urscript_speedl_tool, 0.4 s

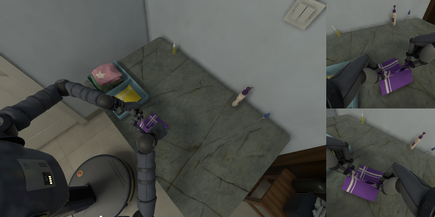R -66 765 243, -27 95 16, 71 9 70, 0, tips 15 39 125, 17 52 126, 6 45 62, -10 43 56, -22 42 51. L -143 766 316, 28 87 -40, -71 -9 -69, 0, tips 15 -41 126, 17 -54 126, 6 -45 63, -10 -43 56, -22 -41 51. Base. Camera 876, -2 90 44, 100 2 0

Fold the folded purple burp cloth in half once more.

speedl(in_tool([-0.005, 0.064, 0.021, 0.33, -0.03, 0.10]), a=5) # right
rq_move(254) # right
set_thumb([0.000, 0.000, 0.000]) # right
set_index([0.000, 0.000, 0.000]) # right
set_middle([0.000, 0.000, 0.000]) # right
set_ring([0.000, 0.000, 0.000]) # right
set_little([0.000, 0.000, 0.000]) # right
speedl(in_tool([-0.011, -0.063, 0.019, -0.31, 0.01, -0.17]), a=5) # left
rq_move(255) # left
set_thumb([0.000, 0.000, 0.000]) # left
set_index([0.000, 0.000, 0.000]) # left
set_middle([0.000, 0.000, 0.000]) # left
set_ring([0.000, 0.000, 0.000]) # left
set_little([0.000, 0.000, 0.000]) # left
set_base([0.000, 0.000, 0.000])
